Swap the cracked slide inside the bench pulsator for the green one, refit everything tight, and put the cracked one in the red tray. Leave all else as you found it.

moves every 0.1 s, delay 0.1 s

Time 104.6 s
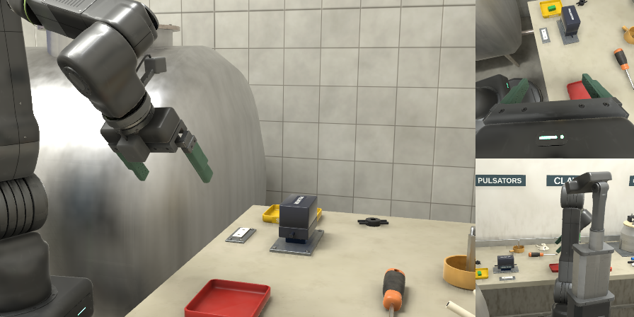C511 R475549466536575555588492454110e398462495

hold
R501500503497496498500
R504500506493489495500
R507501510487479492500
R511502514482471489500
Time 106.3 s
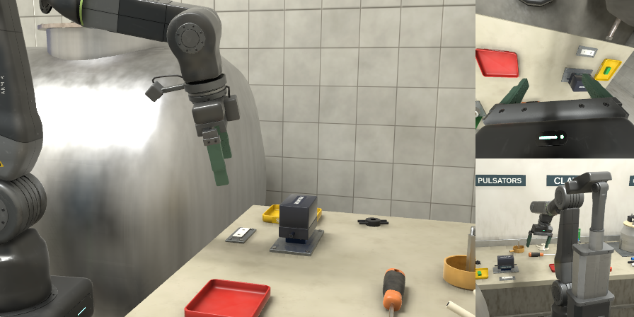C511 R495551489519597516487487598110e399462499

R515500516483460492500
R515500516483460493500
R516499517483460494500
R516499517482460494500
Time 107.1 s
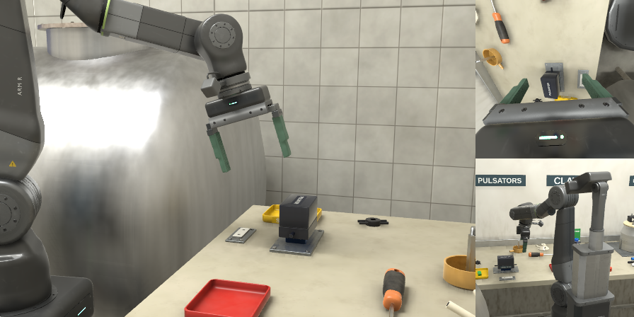C511 R509551503530595495408531523110e404463502

R517499518480460497500
R517499518480460498500
R517499518479461498500
R517499518479462498500
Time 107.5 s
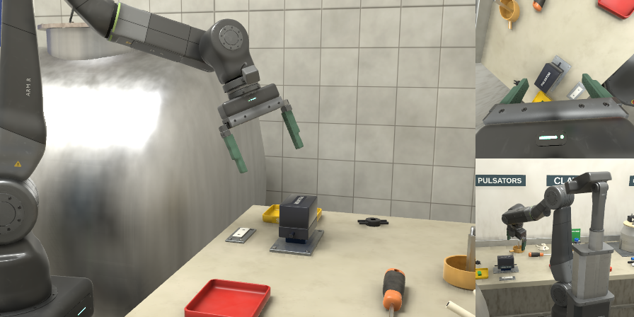C511 R517551512541590486419529450110e409463506

R516498519478462498500
R516499518478463499500
R514499516481469499500
R511499511486477499500
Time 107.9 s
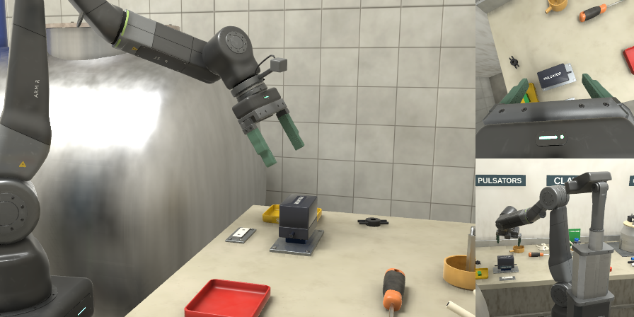C511 R523551519549585483453510412110e412464509

R505499506491486500500
R501499502
R500499500500499500500
hold
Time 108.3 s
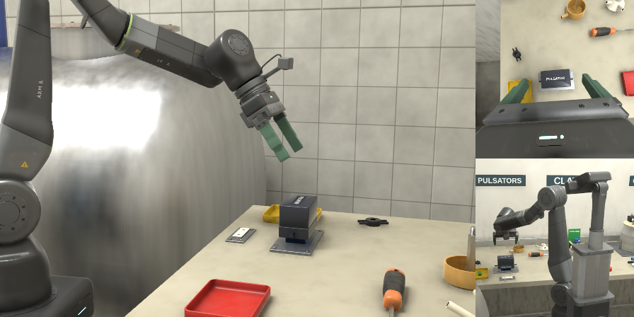C511 R526551522552583483469499405110e414465510

hold
R500504499
R502510498
R506520497
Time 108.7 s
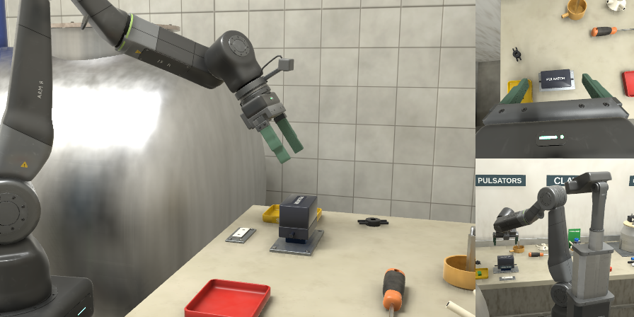C511 R526552522553583483470500405110e415465510

R509530497
R511538497
R511542497
R508540497
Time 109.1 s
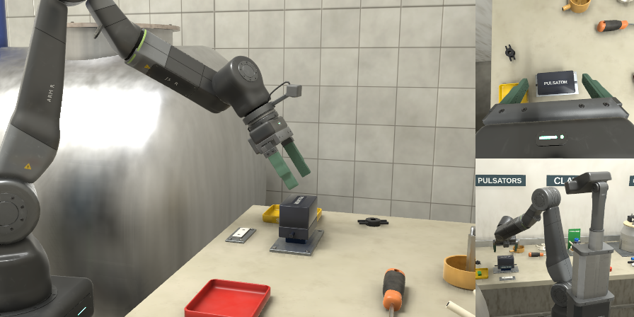C511 R530566521552583483469500405110e423467513

R503535499
R500526500
R499518500
R499510499
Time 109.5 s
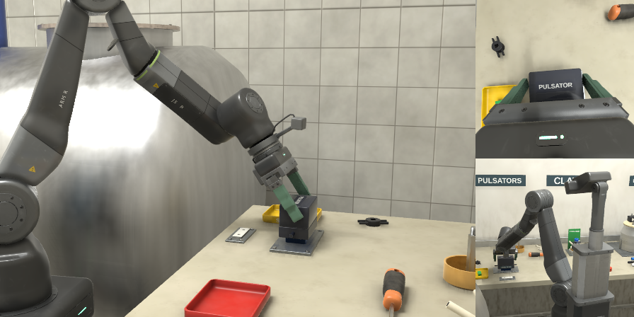C511 R532580520552583483469500405110e433471516

hold
hold
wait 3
R499498499
hold
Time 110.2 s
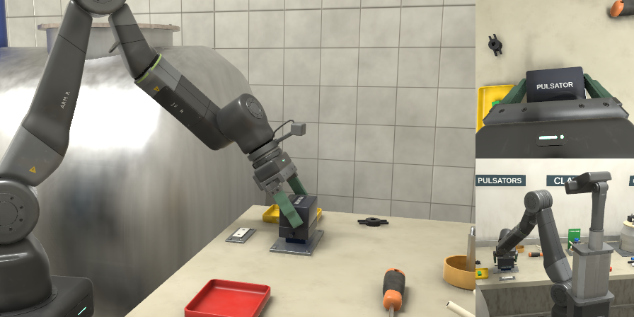C511 R532582520553583483469500405110e435472516

hold
R499499499500500500460
R499499499500500500460
R499499500500500499460
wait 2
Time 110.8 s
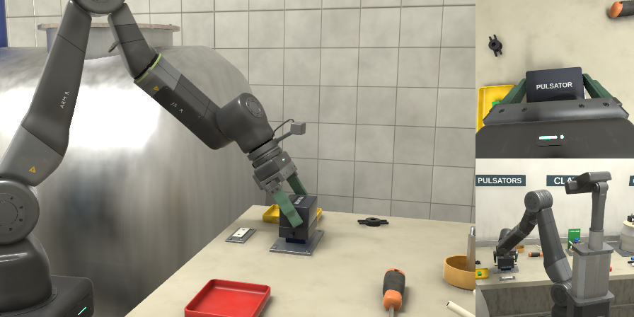C511 R532581520553583483469500405110e434472516

hold
R500500499
R500500499500500500460
R500500500500500500490
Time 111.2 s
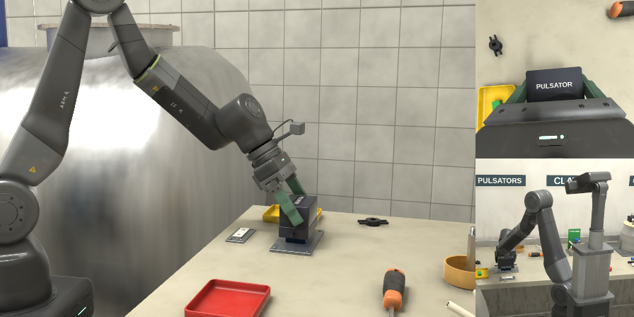C511 R532581520553583483469500405095e434472516

R500500500500500500490
R500500500500500500490
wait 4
R500489500
R502477498
R513470488
R526475477501501498500
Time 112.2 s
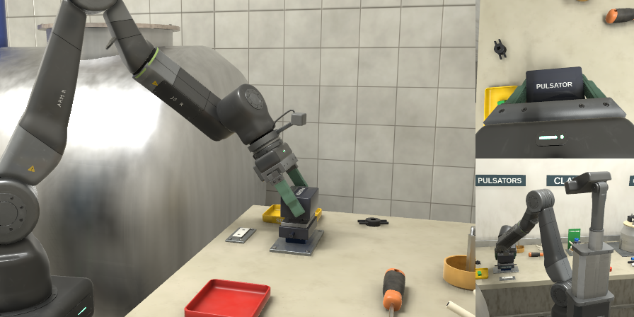C511 R533575519553583483469500405095e432471515

R537489468
R542505463
R540522464
R534531469499499501500
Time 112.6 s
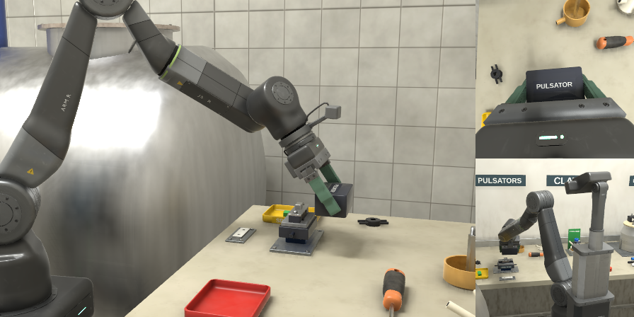C511 R550573505554583483469502405095e439474512

R525528477
R516519485499500501500
R507509493
hold
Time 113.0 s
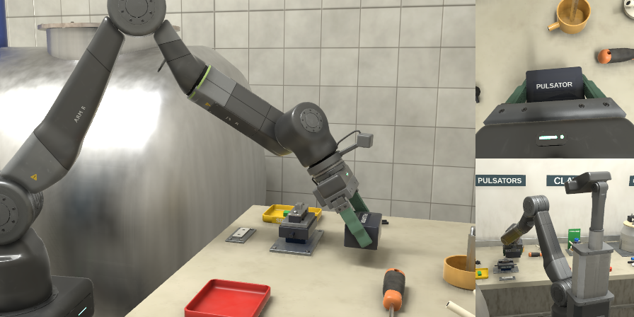C511 R560584497552583483469500405095e454482509

hold
hold
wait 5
R499504500
R498510500
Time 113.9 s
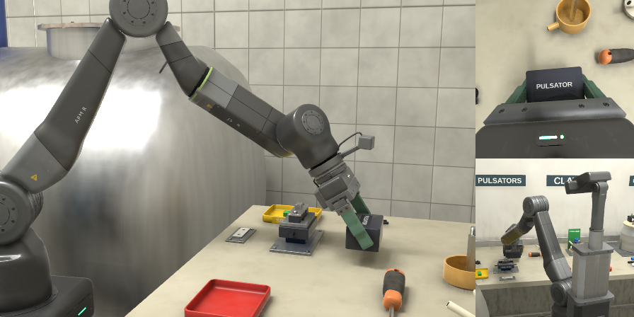C511 R560585497552583483469500405095e454482509

R499514500
R499514500
R499511500
R499507500
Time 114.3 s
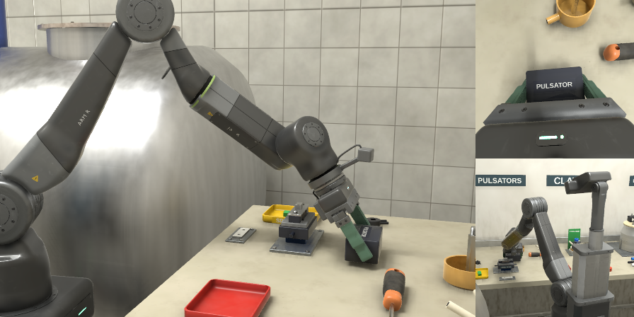C511 R560591497552583483469500405095e457484510

R499503499
hold
hold
hold
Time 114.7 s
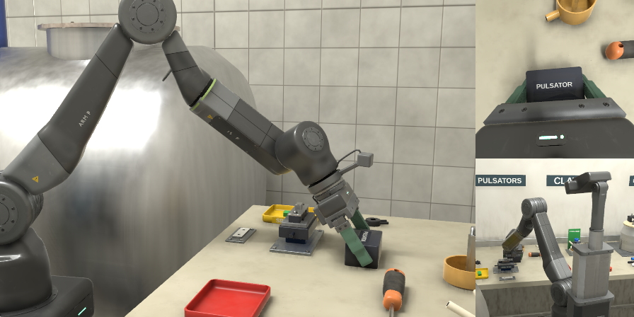C511 R560592497553583483469500405095e458485510

R499500500500500500515
hold
hold
hold
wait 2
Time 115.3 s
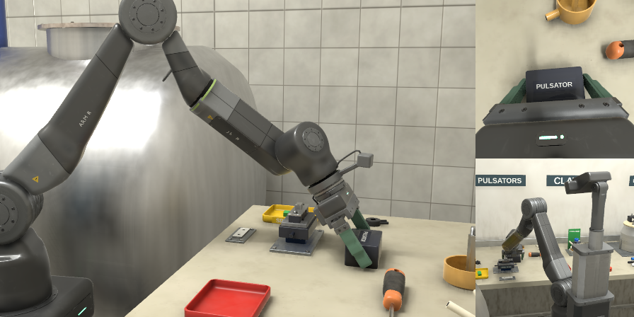C511 R560593497552583483469500405110e458485510

R499497500
R499492500
R499486500
R499479499
R499474499
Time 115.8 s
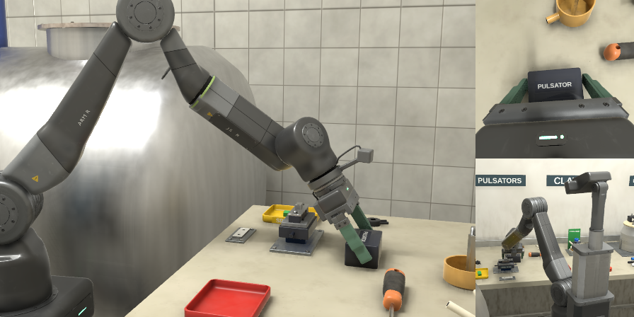C511 R560590497553583483469500405110e457484510

R499476500
R499484500
R500491500
hold
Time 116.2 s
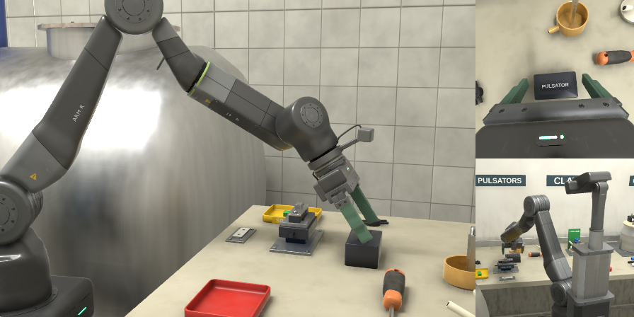C511 R560580497553583483469500405110e452481509

hold
hold
R499499492502508501460
R499499483504517503460
